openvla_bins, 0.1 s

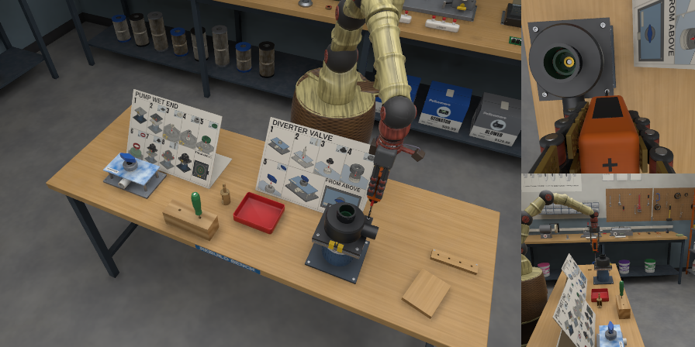R 351 37 1250, 2 68 73, 44 -66 61, 41. Base. Camera 1259, -2 -69 -72

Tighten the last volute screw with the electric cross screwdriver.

128 128 128 128 128 128 57 128 128 128
